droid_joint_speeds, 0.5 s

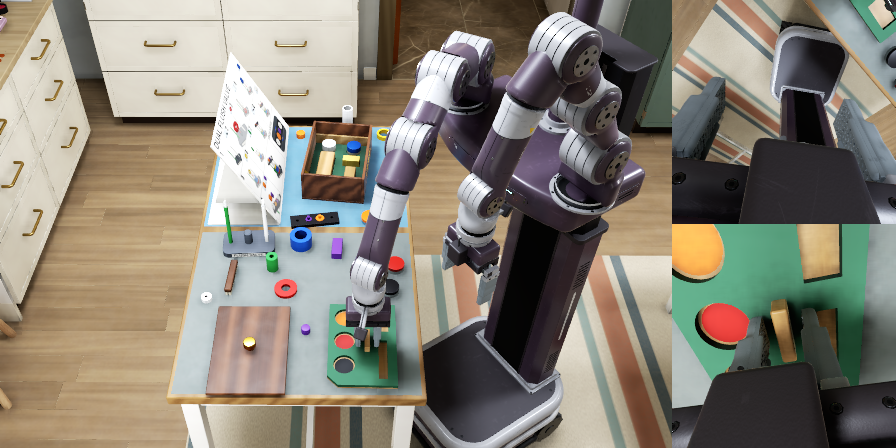R joints -29 74 28 46 1 32 153, 474 47 847, -1 1 -100, -83 56 1, 30. L joints 1 27 -6 138 0 21 -1, 352 194 1117, -1 0 -100, 0 -100 0, 94. Torso joints 883. Base. Camera 1059 844 2190, -38 -60 -70, -84 54 0

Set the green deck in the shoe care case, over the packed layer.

[0.00, -0.07, 0.02, 0.05, 0.00, 0.01, 0.00, 1.00, 0.00, 0.00, 0.00, 0.00, 0.00, 0.00, 0.00, 0.00, 0.000, 0.000, 0.000, 0.000]
